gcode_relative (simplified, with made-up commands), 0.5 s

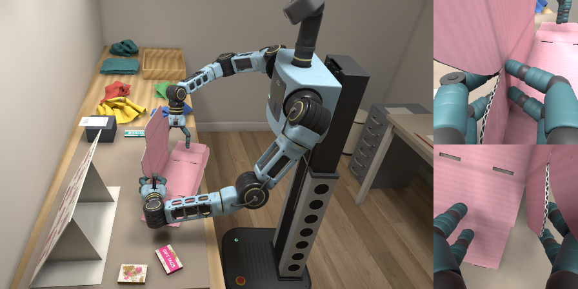R 471 -140 850, -2 36 -93, 100 6 0, 85, tips 18 -52 132, 19 49 132, -19 50 132, -19 -50 132. L 541 117 861, 17 -96 -23, -98 -15 -9, 0, tips 19 5 126, 19 -7 128, -19 -4 127, -19 9 127. Base. Camera 404 1037 1669, -8 -82 -57, -100 4 8

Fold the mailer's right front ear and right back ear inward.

T1 G91 G1 X-1.3 Y15.3 Z6.6 A-9.7 B-0.5 C0.1 S75.2
T1 M100 (thumb) 0.0 3.3 -0.1
T1 M100 (index) 0.0 -4.2 0.3
T1 M100 (middle) 0.0 -4.6 0.6
T1 M100 (ring) 0.0 4.3 0.7
T2 G91 G1 X0.1 Y-0.4 Z0.0
